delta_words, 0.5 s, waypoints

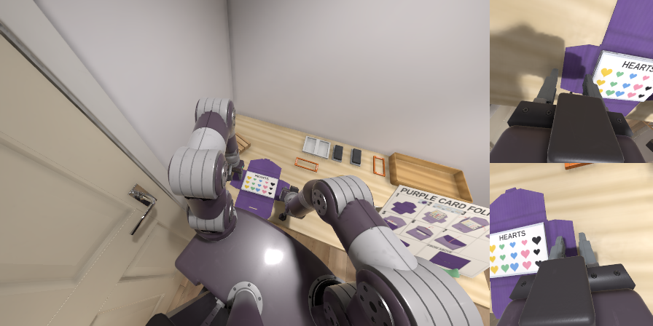R 217 764 324, 15 77 62, 95 6 -30, 30. L -49 768 415, 6 100 -1, 95 -6 -30, 50. Base. Camera 1580, 0 84 54, 100 0 0

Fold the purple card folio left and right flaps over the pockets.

R right 0 L right 1 down 1 away 1 B500500500
